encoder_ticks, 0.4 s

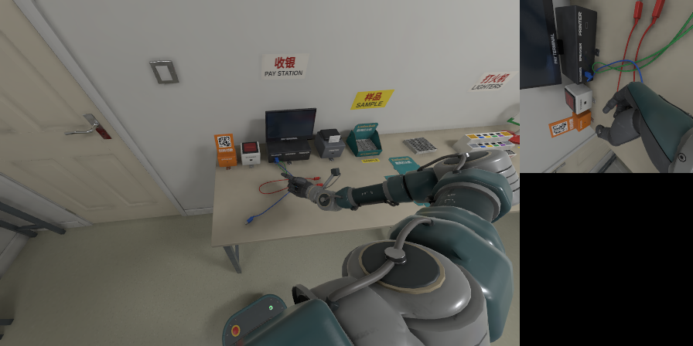R joints 47 80 -102 105 -62 -31 -78, 488 -347 950, 85 52 4, 32 -46 -83, 13, tips 15 27 125, 15 67 126, 6 43 74, -10 40 66, -21 39 59. Torso joints 826. Base. Head -27 51. Camera 120 -41 1541, 56 -28 -78, -45 -89 0
2581,2963,884,3238,1346,1690,1165,13,15,27,125,15,67,126,6,43,74,-10,40,66,-21,39,59,826,0,0,2048,1741,2625

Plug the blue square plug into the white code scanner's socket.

2565,2963,875,3234,1130,1695,1092,13,15,27,124,15,67,126,6,43,74,-10,40,66,-21,39,59,826,0,0,2048,1741,2625
